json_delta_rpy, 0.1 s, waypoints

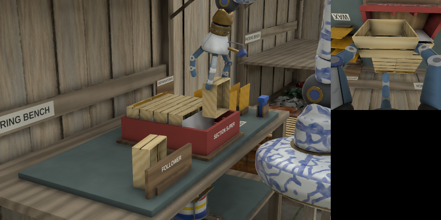R 409 43 1083, 27 -3 -96, 47 88 11, 105, tips 0 -69 146, 59 34 146, -39 22 147. Base. Camera -204 1318 1373, 50 -82 -27, -86 -51 -1

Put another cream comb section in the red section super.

{"arm": {"position": {"x": 0.6, "y": 0.3, "z": -8.2}, "rotation": {"roll": -0.1, "pitch": -0.1, "yaw": -0.1}, "grip": 0.63, "thumb": {"thumb_x": -1.0, "thumb_y": 11.6, "thumb_z": 0.9}, "index": {"index_x": -10.9, "index_y": -14.3, "index_z": 1.2}, "middle": {"middle_x": 0.2, "middle_y": -0.2, "middle_z": 0.0}}, "base": {"forward": -0.3, "left": -0.7, "turn_left": 0.0}}
